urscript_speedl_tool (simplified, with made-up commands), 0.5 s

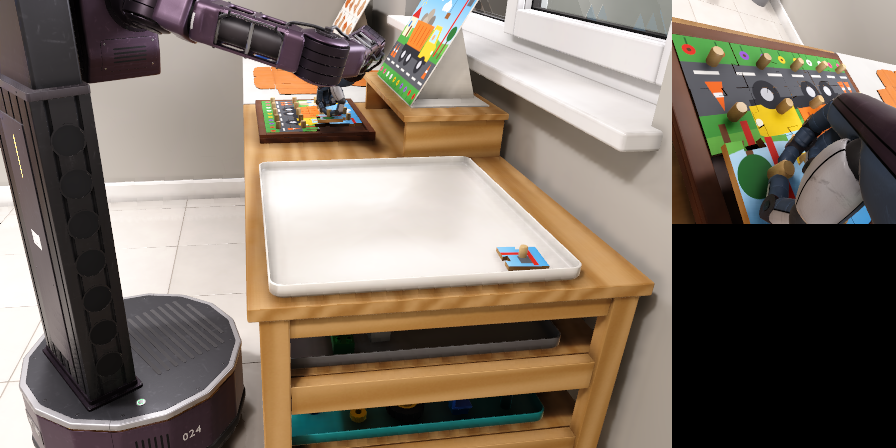R -8 369 1373, -1 100 -1, -71 0 71, 3, tips 15 28 90, 15 48 92, 6 38 54, -9 35 49, -18 35 43. Base. Camera 1161, 1 43 90, 100 -2 0

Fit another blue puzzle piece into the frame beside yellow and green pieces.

speedl(in_tool([-0.004, 0.006, 0.012, 0.00, 0.00, -0.05]), a=5)
rq_move(254)
set_thumb([0.000, 0.000, 0.000])
set_index([0.000, 0.000, 0.000])
set_middle([0.000, 0.000, 0.000])
set_ring([0.000, 0.000, 0.000])
set_little([0.000, 0.000, 0.000])
set_base([0.000, 0.000, 0.000])
